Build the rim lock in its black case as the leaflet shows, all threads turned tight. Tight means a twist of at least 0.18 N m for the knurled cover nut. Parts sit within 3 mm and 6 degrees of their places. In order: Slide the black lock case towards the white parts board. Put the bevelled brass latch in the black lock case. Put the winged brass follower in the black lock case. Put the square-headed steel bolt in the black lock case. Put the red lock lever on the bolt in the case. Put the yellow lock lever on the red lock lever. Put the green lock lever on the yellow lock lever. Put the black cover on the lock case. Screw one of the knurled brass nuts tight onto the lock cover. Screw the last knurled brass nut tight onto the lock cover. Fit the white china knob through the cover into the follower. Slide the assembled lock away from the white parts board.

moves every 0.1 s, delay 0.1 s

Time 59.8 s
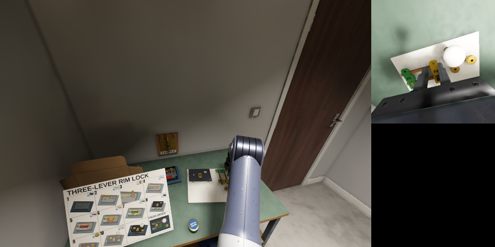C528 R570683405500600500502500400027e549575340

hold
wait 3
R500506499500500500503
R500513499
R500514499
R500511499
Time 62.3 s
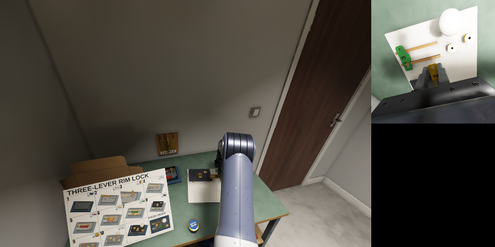C528 R552679407500600500506500400024e540571339

R447499503500496500500
R447499503501496500500
R448499503501497501500
R448499503500497501500
R447499504500496500500
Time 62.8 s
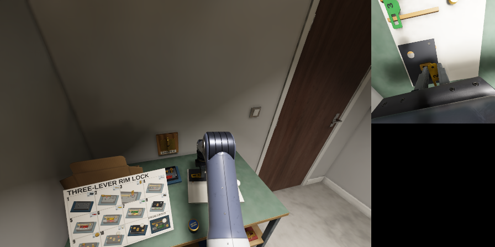C528 R523678409501600501513501401024e525571340

R447499503500496500500
R449500503500496501500
R448499503500496501500
R448499503500496500500
R451500503500496500500
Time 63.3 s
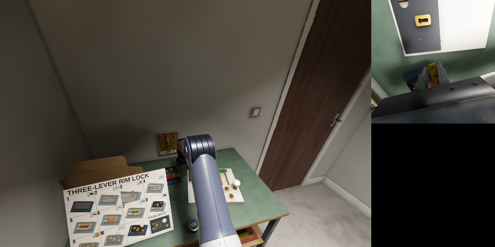C528 R493678411500600500521500402024e510575342

R455501503501497501500
R468504502501498501500
R485509500
R496508500
R500504500
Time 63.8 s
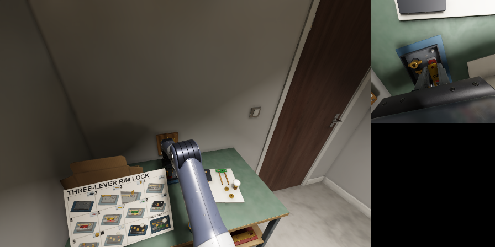C528 R473681412500600501526501403024e499582343

hold
hold
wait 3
R502499499
hold
hold
